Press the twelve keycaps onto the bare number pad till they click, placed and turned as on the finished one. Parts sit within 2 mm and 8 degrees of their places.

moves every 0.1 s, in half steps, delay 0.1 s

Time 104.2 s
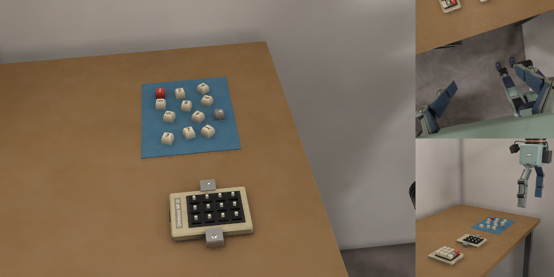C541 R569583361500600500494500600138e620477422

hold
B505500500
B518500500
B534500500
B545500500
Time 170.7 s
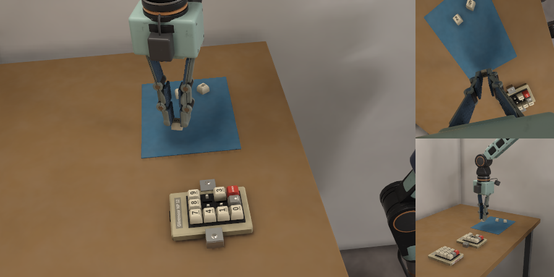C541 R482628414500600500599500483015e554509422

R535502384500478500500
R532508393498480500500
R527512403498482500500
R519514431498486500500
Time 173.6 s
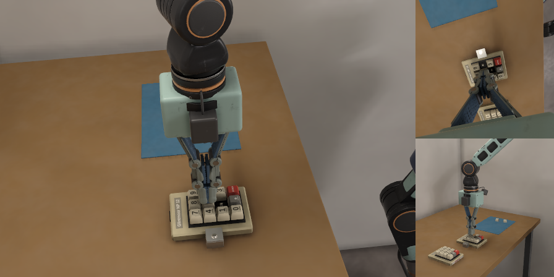C541 R492632377500600500600500508000e557511405

R500510500
R500516500
R500520500
R500524500
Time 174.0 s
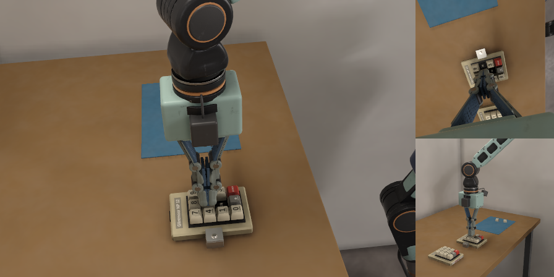C541 R492634377500600500600500508000e556512405

R502534502
R502534500
hold
hold
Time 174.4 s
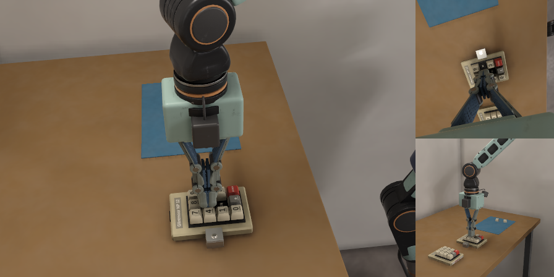C541 R492634377499600500600501508000e556512404

R500506500500500498521
R499482504
R497466525
R493458551500498500500
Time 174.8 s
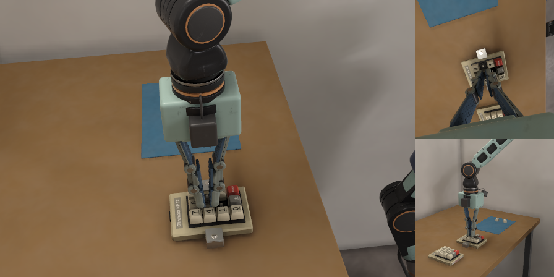C541 R492632378500600500600500509025e557510406

R485470585500496500500e501476554
R481484612500496500500
R479492624500496500500
R481498626500496500500
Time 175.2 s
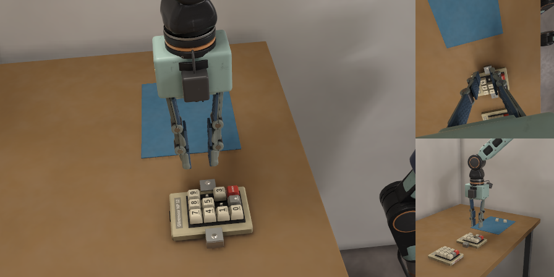C541 R489626398500600500599500511027e557506419

R481506624500496500500
R479510624500496500500
R478516622500496500500
R480522622502496500500
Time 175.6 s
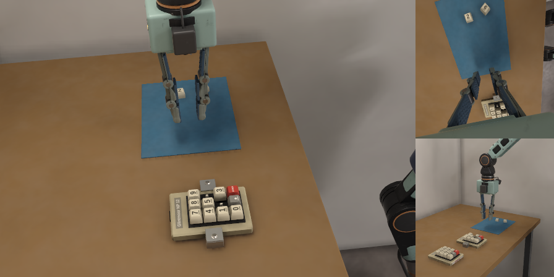C541 R485627422500600499599500514027e555506429

R481526616502496500500
R484528603500496500500e484532561
R486522575
R491516552
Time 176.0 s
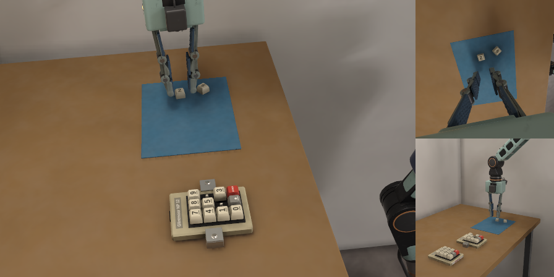C541 R481633447501600500599499517027e551513442

R495508523
R499502508
hold
hold
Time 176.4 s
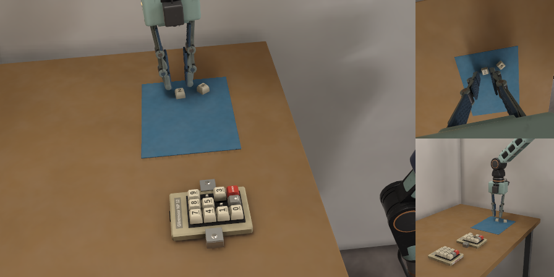C541 R479635454500600499598500517027e550515446

R500514498502498500496
R500524498
R500522500
R500512500500500500489
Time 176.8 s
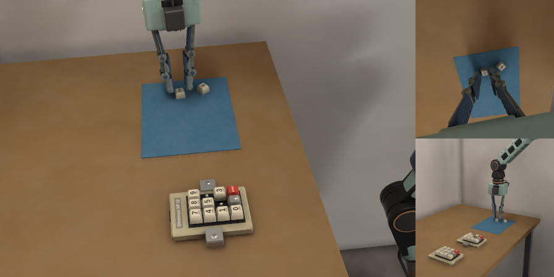C541 R479638454501600500598499518023e549517446

R500506500
hold
hold
R500500500
R500486500500500500497
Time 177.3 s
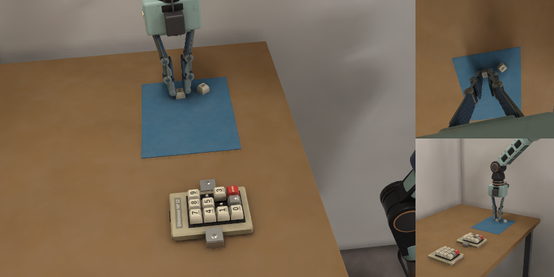C541 R479639454501600500598499518014e549518446

R501472496500498500497
R505466475500486502497
R511468448498472500500
R519470415500454500500
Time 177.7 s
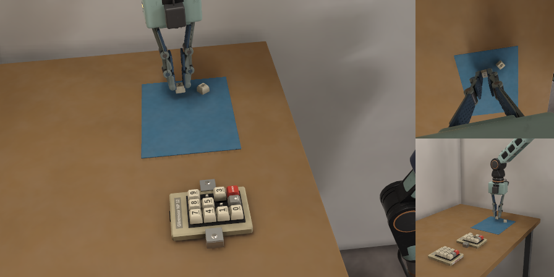C541 R480634452500600500597500522014e551514445

R525472390500438500500
R529476375500430500500
R529482375500430498500e514480466
R529488373500430498500
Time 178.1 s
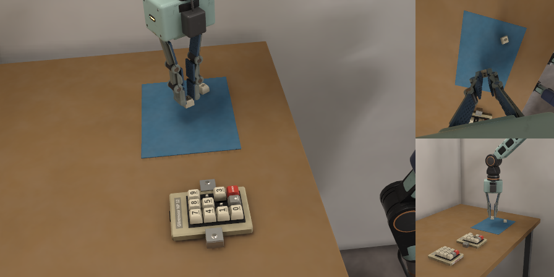C541 R485628430499600500580500560014e555507437

R530494377500432498500
R529500373498430500500
R528506377498432500500
R527512385498438498500
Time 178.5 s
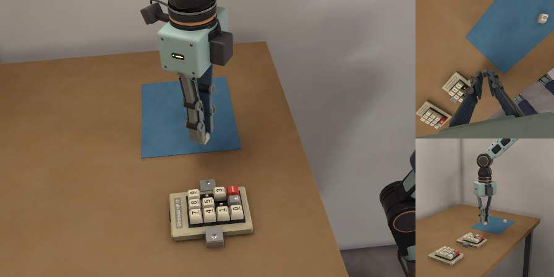C541 R491627403500600501538500592014e556505428

R524514398498444498500
R518512425500458500500
R511508448500470500500
R506504473498486500500
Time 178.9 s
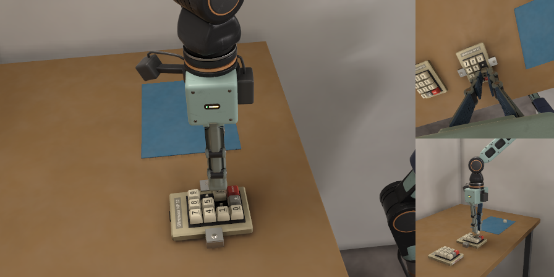C541 R497629381500600501498499600014e555508420

hold
hold
hold
R498510502
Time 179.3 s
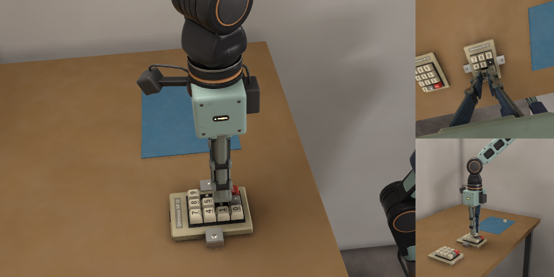C541 R497630378500600500492500600014e555509419

R499518504
R498520502e490512503
R498514500e492510503
R500508500e496506501
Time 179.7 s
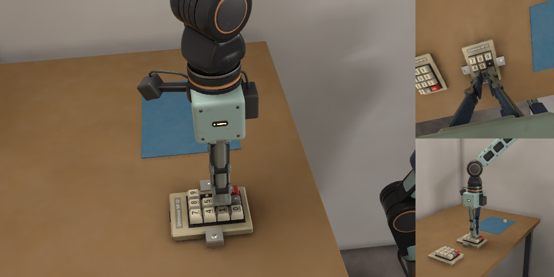C541 R497633378500600500492500600014e553510419

R500504500500500500507e498502500
R500502500
hold
hold
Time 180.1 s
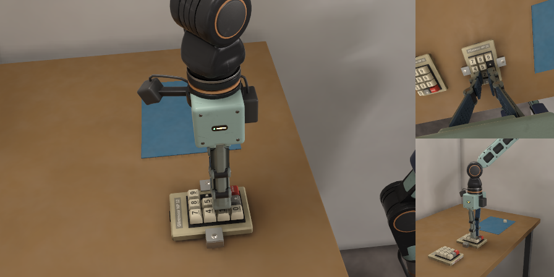C541 R497634378500600500492500600020e553511419

hold
hold
R500496500
R500490500500500500478
R500492500
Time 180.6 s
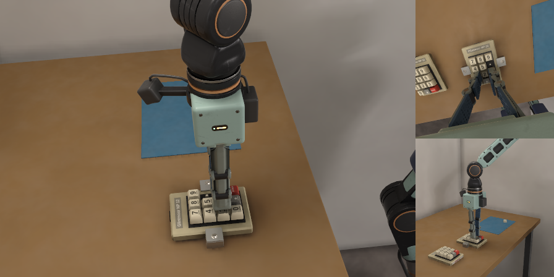C541 R497634378500600500492500600021e553511419

R502498500
R502504500
R500508500
R500516500
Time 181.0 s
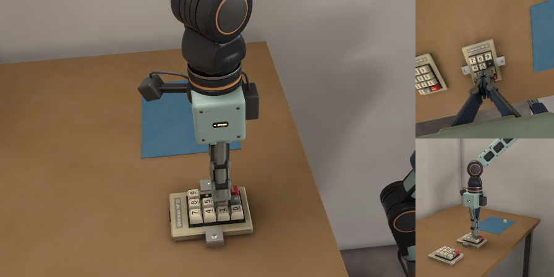C541 R497633378500600500492500600000e553510419

R500520500
R500524500
R500534500
R500536500
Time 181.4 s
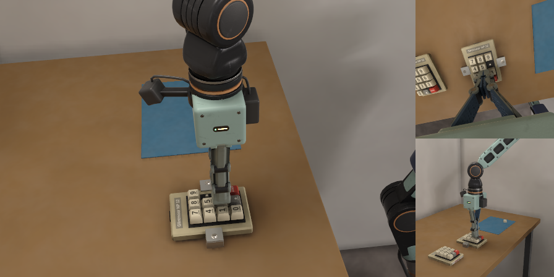C541 R497635378500600500492500600000e552512419

hold
hold
R500508500502500500521
R501484504502502500500
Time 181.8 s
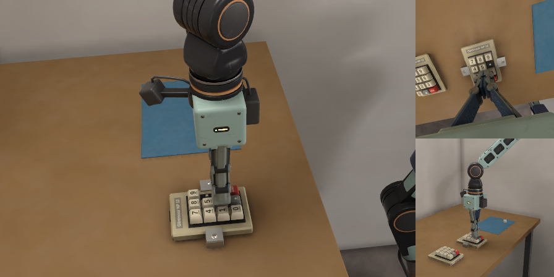C541 R497635378500600500492500600000e553511418

R497466525500508500500
R495458553500518500500
R492470588500530500500
R490484616500540500500
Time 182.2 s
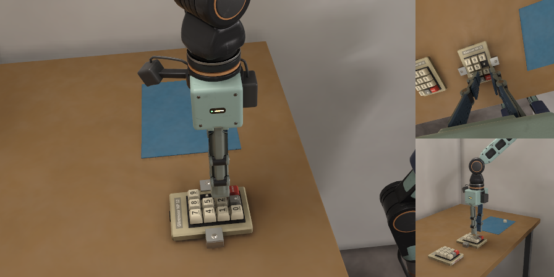C541 R496628386500600500501500600027e556505424

R489492629500544500500e513482563
R490498633500546498500
R489504629500544498500
R488510631500546500500
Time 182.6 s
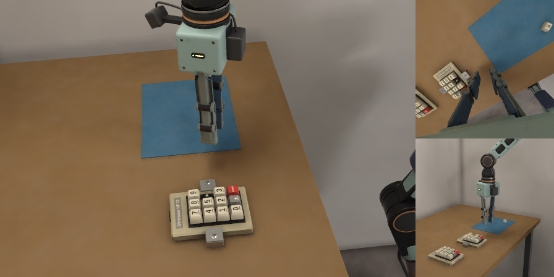C541 R494627414500600500534500594027e558502437

R490516631500546500500
R491522626502544500500
R490526618502540500500
R492526602502534500500
